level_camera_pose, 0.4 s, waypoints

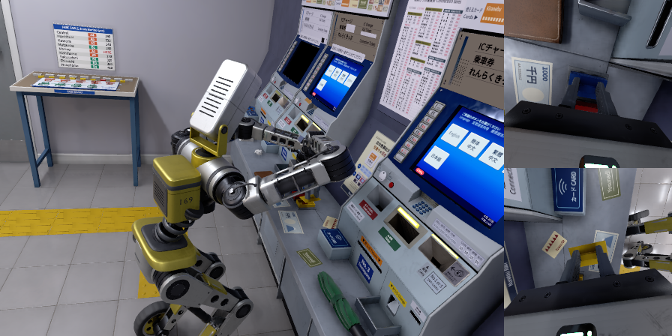R 295 630 1095, 10 98 -19, -89 0 -46, 29. L 290 738 1378, -4 98 18, 98 0 22, 31. Base. Camera 778, 5 44 89, 99 -11 0
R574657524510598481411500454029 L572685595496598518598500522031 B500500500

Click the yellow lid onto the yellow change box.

R574657524510598481411500454024 L572683595496598518598500522042
